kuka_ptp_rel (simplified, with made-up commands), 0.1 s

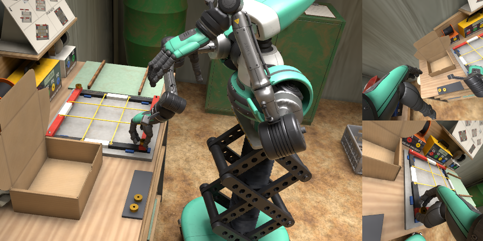R joints 99 -11 -94 76 63 -112 129, 469 118 920, 0 -1 -100, 67 -74 1, 23, tips 16 29 124, 24 66 126, 6 67 125, -10 41 62, -22 40 56. L joints 116 66 -48 104 88 -115 34, 413 324 1268, 0 0 -100, -100 0 0, 96, tips 15 12 123, 21 -106 124, 4 -106 125, -13 -107 122, -28 -104 102. Torso joints 220. Base. Camera 589 1151 1701, -20 -81 -55, -98 18 9

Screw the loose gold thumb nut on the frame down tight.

R: PTP_REL {A1 0.35, A2 1.60, A3 -0.28, A4 2.96, A5 -0.89, A6 1.60, A7 -2.52}
R: GRIP(32.5)
R: SET_little({little_x -0.5, little_y -0.3, little_z 1.2})
